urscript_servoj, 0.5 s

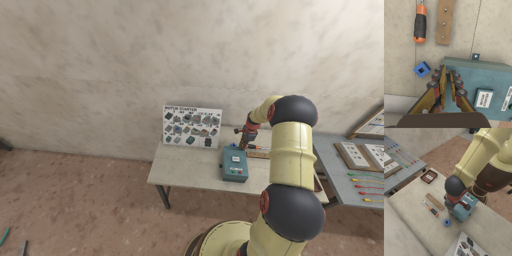R joints 18 27 32 80 0 40 73, 618 -194 123, 0 0 -100, -100 2 0, 7. Torso joints 262. Base. Camera 58 183 972, 66 -4 -75, -6 -100 0
servoj([0.3195, 0.4681, 0.5639, 1.4030, -0.0022, 0.7031, 1.2686])
rq_move(241)
set_torso([0.262])
set_base([0.000, 0.000, 0.0000])

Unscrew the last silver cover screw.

servoj([0.3291, 0.4595, 0.5679, 1.4132, -0.0016, 0.7018, 0.0686])
rq_move(255)
set_base([0.000, 0.000, 0.0001])
